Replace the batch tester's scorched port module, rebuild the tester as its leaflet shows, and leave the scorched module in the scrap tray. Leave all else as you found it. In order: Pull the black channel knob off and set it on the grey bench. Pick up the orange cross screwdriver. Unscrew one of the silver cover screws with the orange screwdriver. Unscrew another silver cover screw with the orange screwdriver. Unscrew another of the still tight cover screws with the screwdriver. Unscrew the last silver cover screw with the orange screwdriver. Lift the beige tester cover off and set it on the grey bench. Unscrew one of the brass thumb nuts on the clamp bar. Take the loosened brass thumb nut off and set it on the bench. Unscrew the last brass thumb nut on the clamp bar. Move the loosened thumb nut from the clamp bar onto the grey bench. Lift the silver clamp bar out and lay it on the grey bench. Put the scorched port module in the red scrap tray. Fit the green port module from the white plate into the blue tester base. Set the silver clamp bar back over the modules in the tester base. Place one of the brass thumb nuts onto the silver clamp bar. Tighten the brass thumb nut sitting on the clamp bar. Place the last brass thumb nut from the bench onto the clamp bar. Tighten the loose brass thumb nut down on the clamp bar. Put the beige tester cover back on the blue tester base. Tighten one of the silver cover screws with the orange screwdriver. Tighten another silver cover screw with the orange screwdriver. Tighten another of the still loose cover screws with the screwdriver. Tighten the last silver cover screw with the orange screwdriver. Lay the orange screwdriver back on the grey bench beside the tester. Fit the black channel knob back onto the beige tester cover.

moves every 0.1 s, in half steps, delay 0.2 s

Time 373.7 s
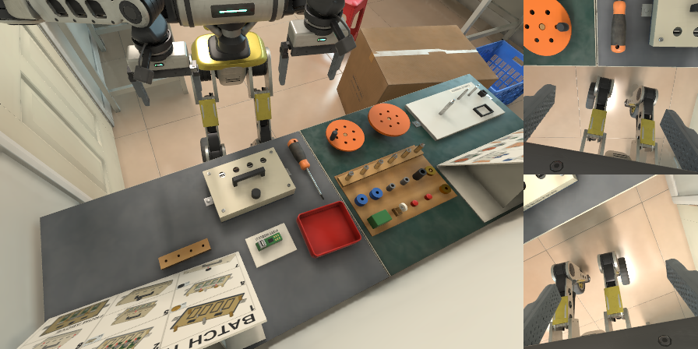C561 R454615361500600500402500480110e386572381 L532606372500600500402500480110e587562417

hold
R500494500 L500494500
R500482500e500482500 L500482500e500482500
R500464500e500464500 L500464500e500464500
R500452500e500454500 L500452500e500456500
R500448500e502454500 L500448500e498454500
R500452500e502456500 L500454500e498456500
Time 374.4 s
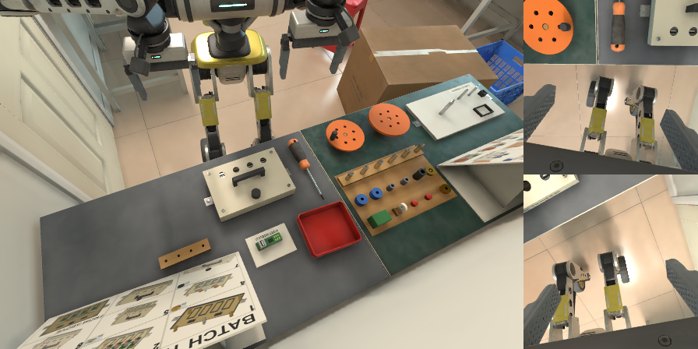C561 R454609361500600500402500481110e386568381 L532600372500600500402500480110e587558417

R500458500e500460500 L500458500e500458500
R500468500e498462500 L500468500e502462500
R500484500e498472500 L500482500e502472500
hold
hold
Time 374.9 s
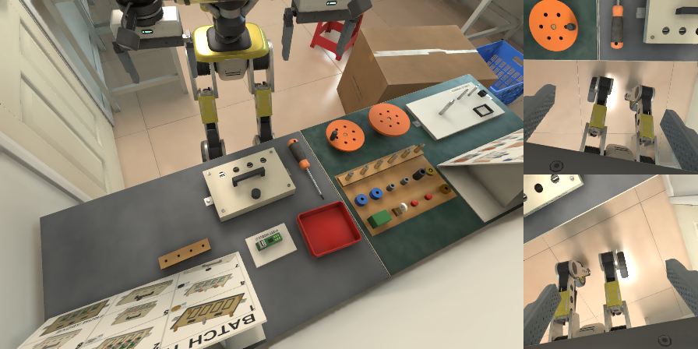C561 R454598361500600500402500480110e386557382 L532589372500600500402500480110e587547417

hold
hold
hold
B501500494
B502500482
B503500465
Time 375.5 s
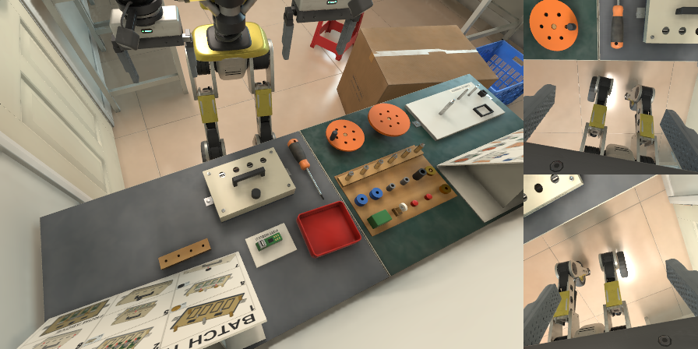C561 R454598361500600500402500481110e386555382 L532589372500600500402500480110e587545417

R498500500 L498500498 B505500451
B506500440
R498500500 B507499433
L498500500 B507499431
B507500434
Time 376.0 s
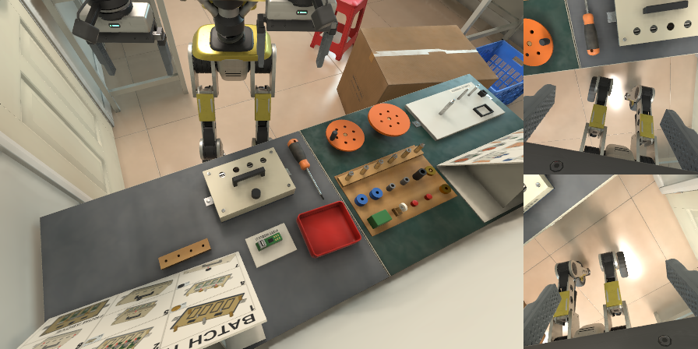C561 R438598365500600500400500497110e376555394 L517589362500600500400500497110e580545400

B506500441
B505500452
B503500467
L502500500 B502500483
L504500500 B505500495
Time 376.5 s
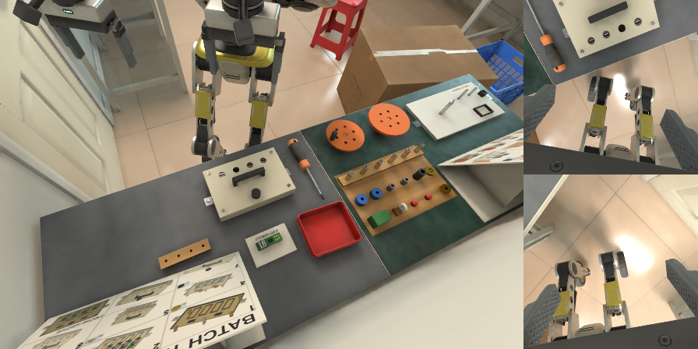C561 R419598373500600500402500519110e364555417 L495589353500600500402500519110e564545375

R502500498 L504500500 B517500501
B533500501
B546500500
B553500500
B554500500
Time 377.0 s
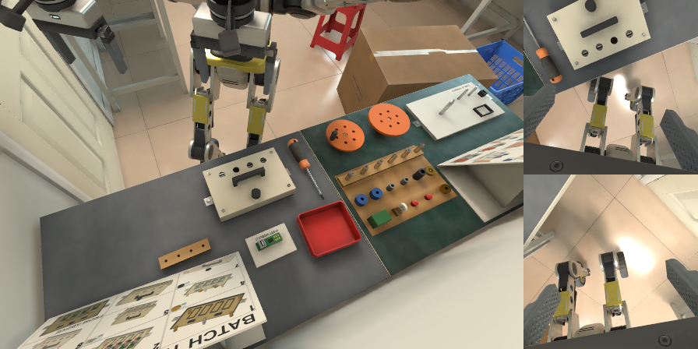C561 R416598365500600500402500521110e362555412 L492588344500600500402500521110e561545366

B548500500
B536500500
B521500500
B506500502
B500500510
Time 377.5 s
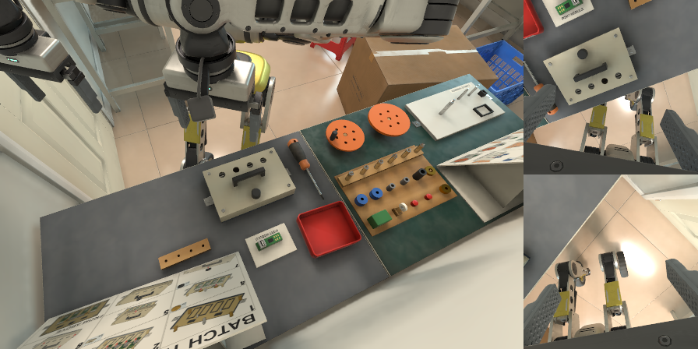C561 R410598339500600500402500521110e356555387 L487589318500600500402500521110e555545340

B500500522
R502500498 B503500534
B505500545
L502500500 B507500555
B507500564
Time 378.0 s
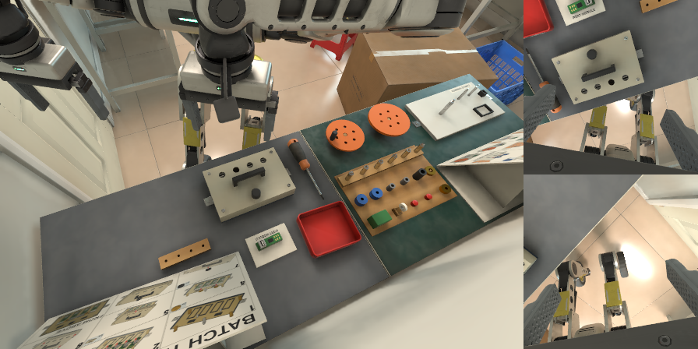C561 R417598334500600500401500513110e358555377 L494589319500600500401500513110e559545343

R502500498 L502500500 B508500570
B508501574
B508501576
B508501577
B508500575
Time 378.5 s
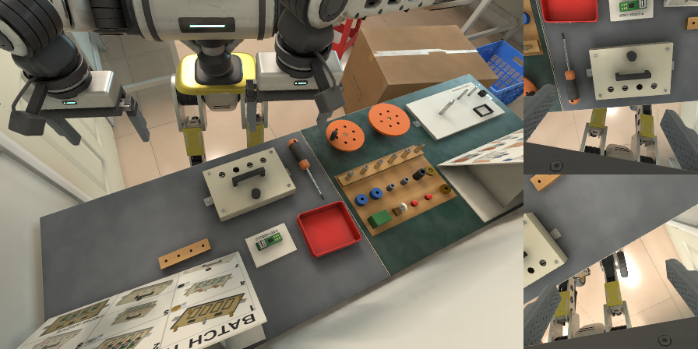C561 R440598318500600500401500487110e371555347 L519589324500600500401500487110e575546363

B508500571
B507500565
B506501557
B505501548
R498500500 B504500538
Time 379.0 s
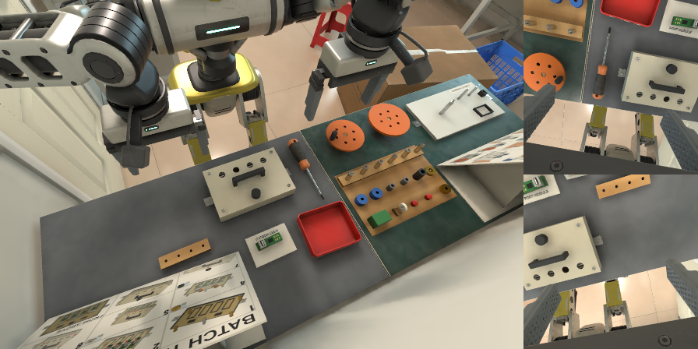C561 R468598309500600500408500461110e395555317 L542589335500600500408500461110e586546388

B502500526
L498500498 B501500514
R498500500
R498500500
L498500500
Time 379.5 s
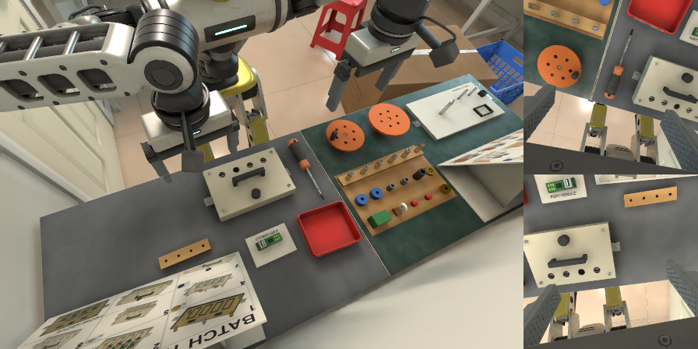C561 R479598308500600500412500452110e408555306 L550589342500600500412500452110e589546401

hold
L500500500
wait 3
L496500502500498504500
L488502501499494508500
L480502503501492512500
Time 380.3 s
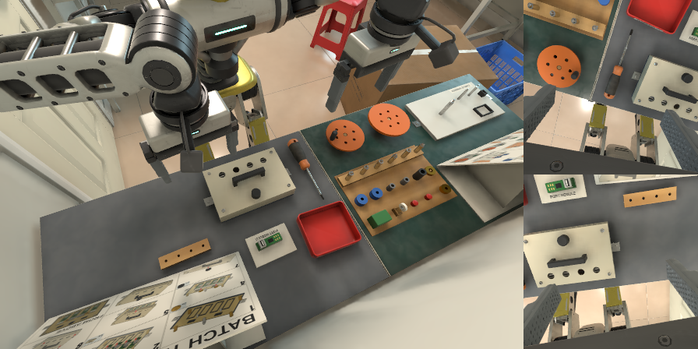C561 R479598308500600500412500452110e408555306 L550589341500600500412500452110e589545401

L472502504501488518500
L464500504502484526500e505504508
L454498505504480530500e505504510
L448492505506474534500e509508511
L442486504507470541500e511510513
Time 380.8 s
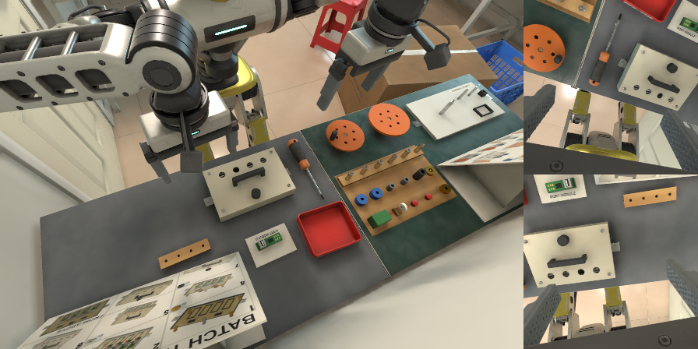C561 R479598308500600500412500452110e408555306 L544589342485599500418488444110e590547402

L438478504511464547500e513512515
L433470506517460551500e513516515
L434458502522458556500e513516515
L436444498528454560500e513516517
L442432494534450564500e515518519
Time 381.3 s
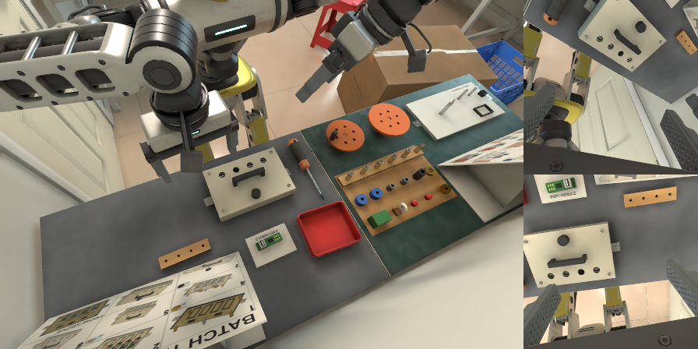C561 R479598308500600500412500452110e408555306 L528584343448586498449468420110e593549405

L451422489541450569500e515520521
L463412480549448573500e515522521
L482404471559448576500e514524523
L500400466565450580500e514524525
L521404457573452583500e514524525
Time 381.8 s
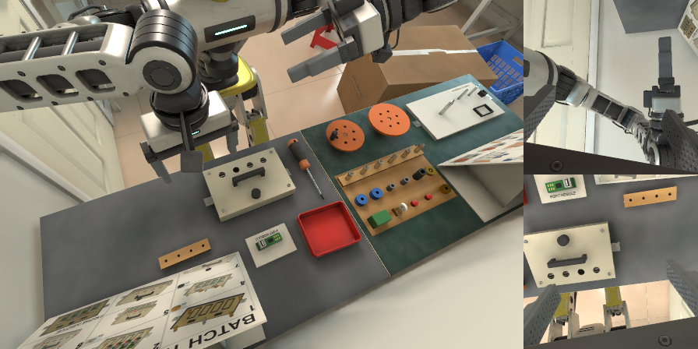C561 R479598308500600500412500452110e408555306 L513565341411543487508488401110e596554410

L542412449578456587500e513524523
L564426440582458592500e512526527
L585442433584460594500e512526531
L603460431584462596500e510524529
L621478430582462598500
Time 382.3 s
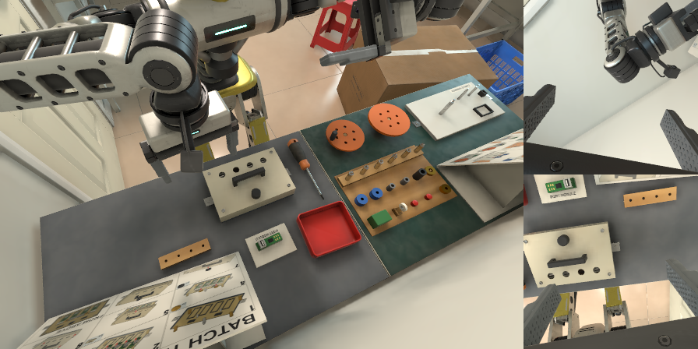C561 R479598308500600500412500452110e408555306 L521540328412488455525570433110e600560417

L635498435578460597500
L638518445572458591500
L633540459568460585500
L620556476567464581500e505520520
L605572495565466579500e505524518
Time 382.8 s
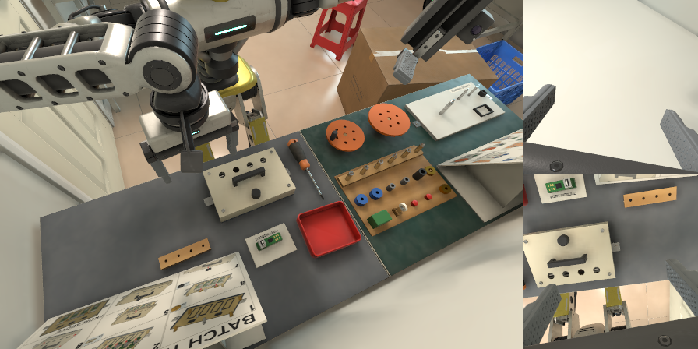C561 R479598308500600500412500452110e408555306 L553537310457477413456590498110e602566424

L585586512565470577500e503518520
L564590526563474574500e501512520
L543592541563478570500e501514518
L523590552562482564500e501514516
L506582563560484560500e501514518
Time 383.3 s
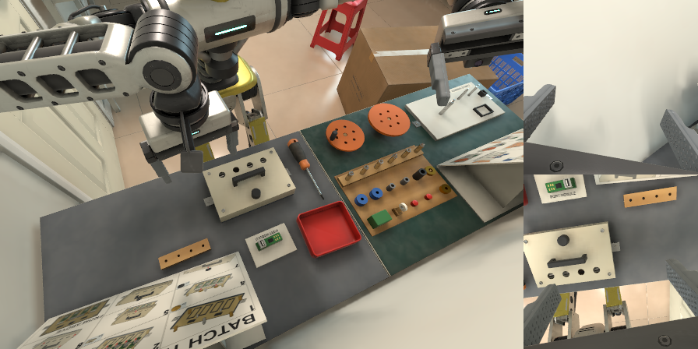C561 R479598308500600500412500452110e408555306 L579557310489518402406529516110e603571430

L493572570558488556500
L483560575557492552500
L477550579553494548500
L471538578549498541500
L471528578548500535500
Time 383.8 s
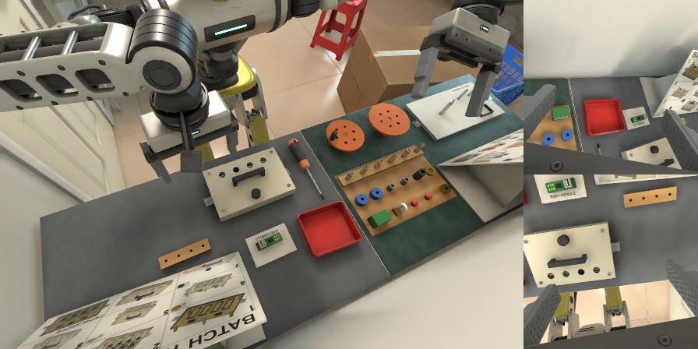C561 R479598308500600500412500452110e408555306 L581578328478560423406467501110e603574435

L471518574542502531500
L473510570538504527500e499508508
L478506567534504524500e500510504
L480502559529506520500
L485500549525506516500
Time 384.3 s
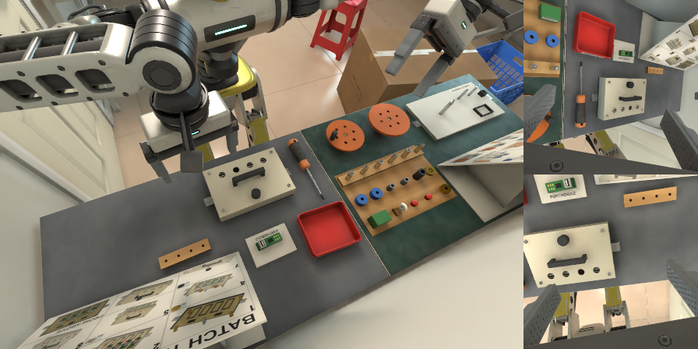C561 R479598308500600500412500452110e408555306 L573585349455576452421441481110e602576439

L487498541521504511500
L490498533515504509500
L492498524512504507500
L497498514
L500500506
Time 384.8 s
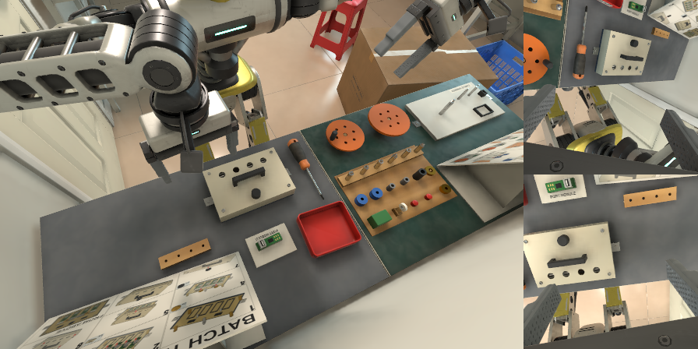C561 R479598308500600500412500452110e408555306 L569585362443577471429436470110e602577441

L500500502
hold
hold
R511518513500502500460
R522536526500502500460
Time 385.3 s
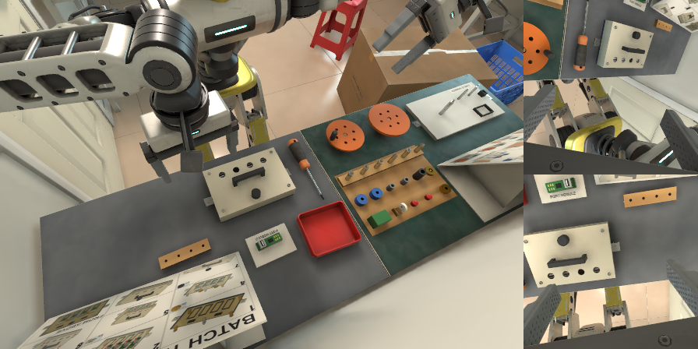C561 R479598308500600500412500452110e408555306 L568585364441577474430436469110e602577441

R534552536500504500460
R539562543500506500468
R543566545500506500500
R543566547500504500500e555504486
R543566547500504500500e561504488
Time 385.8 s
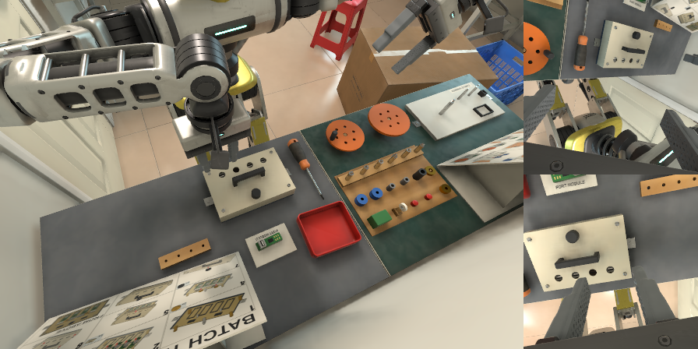C561 R487610316500600500411499455045e414557304 L568585364442577474430436469110e602577441

R541564545502506498500e563512490
R536556538e553516491
R528542530500504498500e544512495
R515522517e528504500
R506506506500500500500
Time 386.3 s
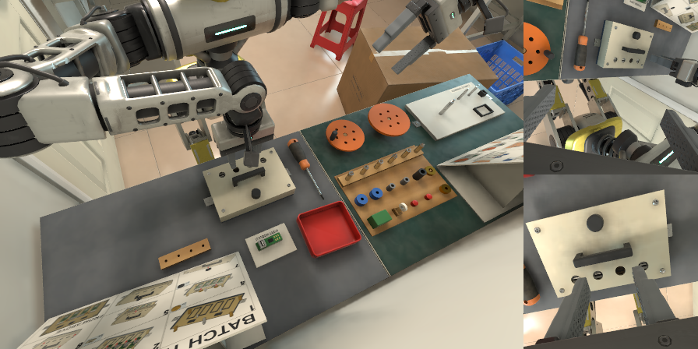C561 R497627328500600500409500459045e430559300 L568585364442577474430436469110e602577441

R500500500
hold
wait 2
R509514483
R518532463
R524550447
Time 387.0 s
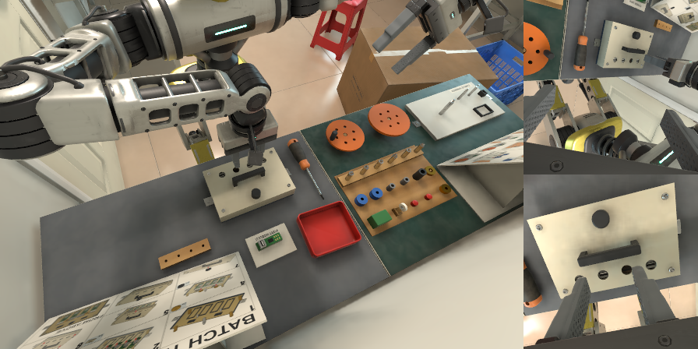C561 R499629329500600500409500460045e434560300 L568585364442577474430436469110e602577441

R526562444
R517566461
R507562482
R502548496
R500532500
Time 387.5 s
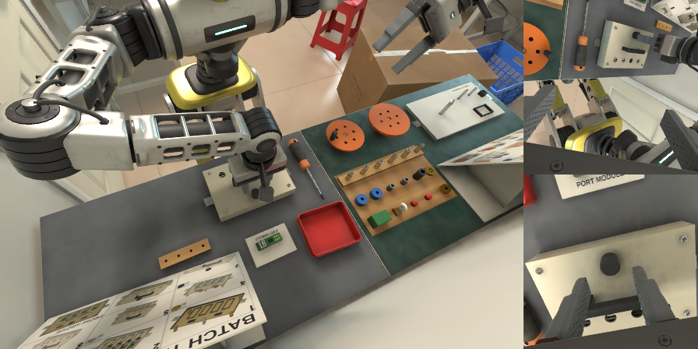C561 R504643317500600500409500459045e437569298 L568585364442577474430436469110e602577441

R500516500
hold
hold
R500500502500500500460
R500500500500500500460
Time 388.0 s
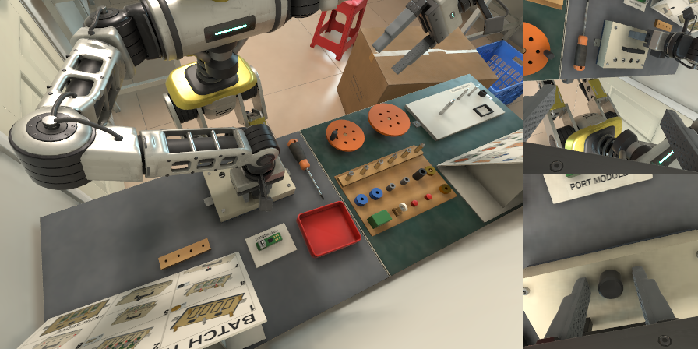C561 R504650317500600500409500460045e438573297 L568585364442577474430436469110e602577441

R500500500500500500473
hold
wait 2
R500490500
R500480500
R500470500e496478504
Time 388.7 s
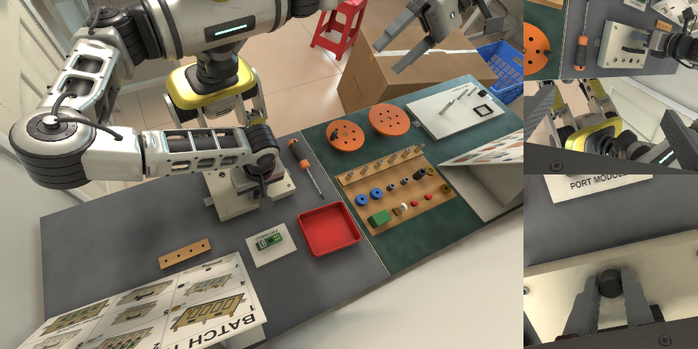C561 R504650317500600500409500460023e439573297 L568585364442577474430436469110e602577441

R496470494
R476478468
R454488441
R439500424
R437510420
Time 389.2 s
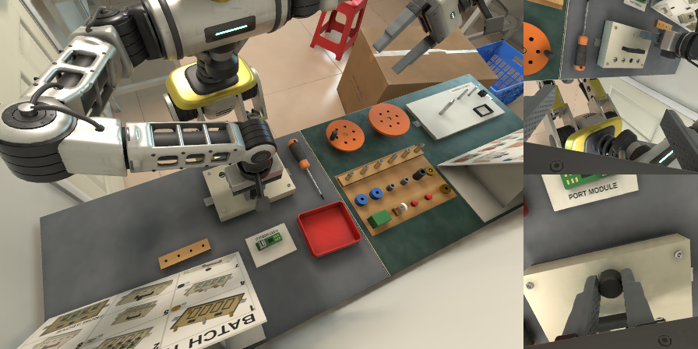C561 R501644312500600500409500459023e435569298 L568585364441577474430436469110e602577441

R446538434
R461564453e472524500
R482570475
R495562492
R500544500
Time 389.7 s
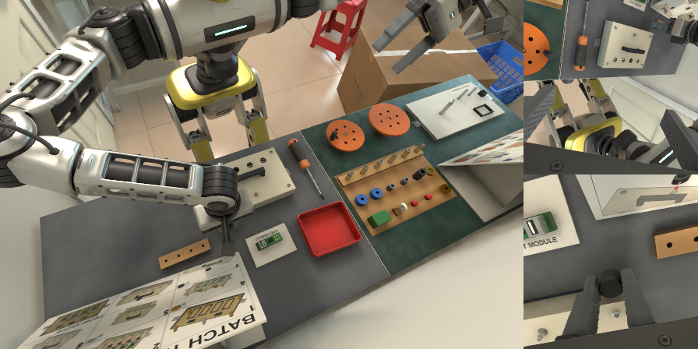C561 R487653295500600500409500460023e419574298 L568584364442577474430436469110e602577441

R502526500500500498517
R500512500
R500504500500500500500
hold
hold
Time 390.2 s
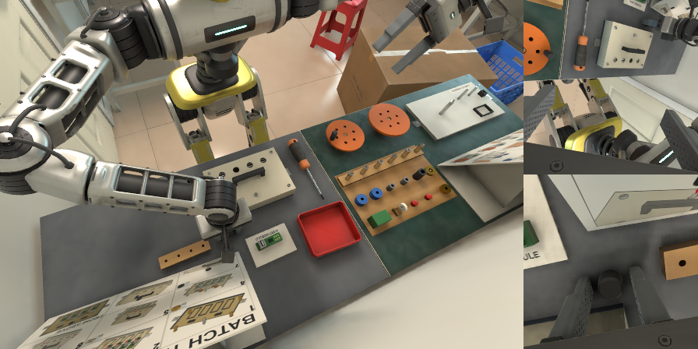C561 R487662295500600500409500459040e420579297 L568585364442577474430436469110e602577441

hold
R500472500
R502444502500500500490
R509420509
R523414520
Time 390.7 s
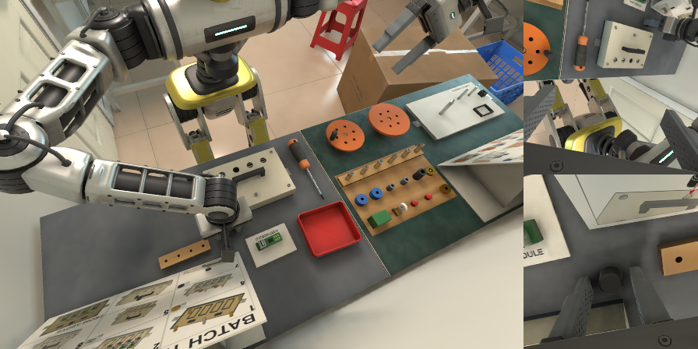C561 R487658295500600500409500460037e420578297 L568585364442577474430436469110e602577441

R550436537
R572468557502502502500e574474497
R582490566504502502500
R584498566
R586502566502500500500
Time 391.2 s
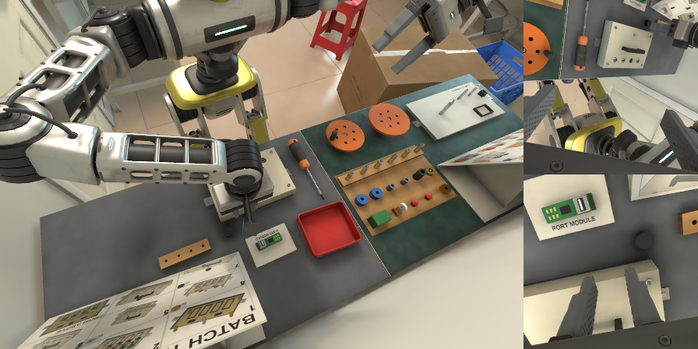C561 R499642305500600501408500460030e428570298 L568585364442577474430436469110e602577441

R586502566502502500500
R586500566504502500500e595500522
R586500568
R584500568502500500500
R582502564502500500500
